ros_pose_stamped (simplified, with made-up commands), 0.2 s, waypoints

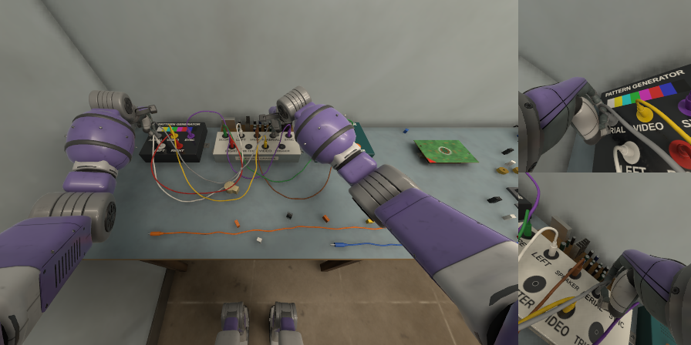R 661 -57 870, 5 1 -100, 99 16 5, 1, tips 17 35 107, 19 55 108, 7 45 63, -10 43 56. L 657 404 871, 5 2 -100, -93 -37 -5, 0, tips 17 -37 106, 18 -55 110, 6 -45 63, -10 -43 56. Base. Head 0 55. Camera 151 0 1324, 57 0 -82, 0 -100 0
right_pose: {position: {x: 0.6612, y: -0.0566, z: 0.8703}, orientation: {x: 0.649, y: 0.760, z: 0.019, w: 0.018}}
right_gripper: {position: 0.0006}
right_thumb: {thumb_x: 0.0174, thumb_y: 0.0345, thumb_z: 0.1071}
right_index: {index_x: 0.0185, index_y: 0.0554, index_z: 0.1085}
right_middle: {middle_x: 0.0066, middle_y: 0.0448, middle_z: 0.0631}
right_ring: {ring_x: -0.0102, ring_y: 0.0430, ring_z: 0.0557}
left_pose: {position: {x: 0.6569, y: 0.4041, z: 0.8714}, orientation: {x: -0.828, y: 0.560, z: -0.015, w: 0.021}}
left_gripper: {position: 0.0000}
left_thumb: {thumb_x: 0.0167, thumb_y: -0.0368, thumb_z: 0.1060}
left_index: {index_x: 0.0184, index_y: -0.0552, index_z: 0.1096}
left_middle: {middle_x: 0.0064, middle_y: -0.0451, middle_z: 0.0630}
left_ring: {ring_x: -0.0104, ring_y: -0.0434, ring_z: 0.0559}
base: {forward: 0.0000, left: 0.0000, turn_left: 0.000}
head: {pan: 0.001, tilt: 0.960}

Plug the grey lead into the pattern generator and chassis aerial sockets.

right_pose: {position: {x: 0.6607, y: -0.0567, z: 0.8702}, orientation: {x: 0.651, y: 0.758, z: 0.021, w: 0.017}}
right_gripper: {position: 0.0022}
right_thumb: {thumb_x: 0.0174, thumb_y: 0.0325, thumb_z: 0.1071}
right_index: {index_x: 0.0186, index_y: 0.0564, index_z: 0.1085}
right_middle: {middle_x: 0.0066, middle_y: 0.0448, middle_z: 0.0630}
right_ring: {ring_x: -0.0101, ring_y: 0.0413, ring_z: 0.0574}
left_pose: {position: {x: 0.6566, y: 0.4040, z: 0.8711}, orientation: {x: -0.830, y: 0.557, z: -0.013, w: 0.024}}
left_thumb: {thumb_x: 0.0177, thumb_y: -0.0318, thumb_z: 0.1070}
left_index: {index_x: 0.0184, index_y: -0.0622, index_z: 0.1076}
left_middle: {middle_x: 0.0064, middle_y: -0.0433, middle_z: 0.0696}
left_ring: {ring_x: -0.0104, ring_y: -0.0404, ring_z: 0.0640}
base: {forward: 0.0000, left: 0.0004, turn_left: 0.000}
